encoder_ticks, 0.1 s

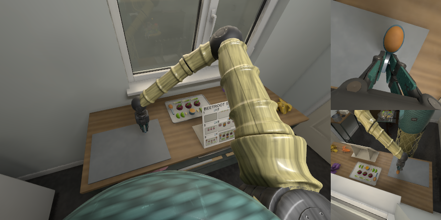R joints 106 20 47 110 -87 -50 83, 636 -9 96, 0 0 -100, 0 -100 0, 14. Torso joints 833. Base. Head -15 48. Camera 127 -21 820, 65 -17 -74, -26 -97 0
3252,2271,2583,3297,1064,1476,2991,14,833,0,0,2048,1878,2594

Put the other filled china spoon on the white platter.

3263,2324,2564,3300,1065,1473,2937,10,833,0,0,2048,1878,2594
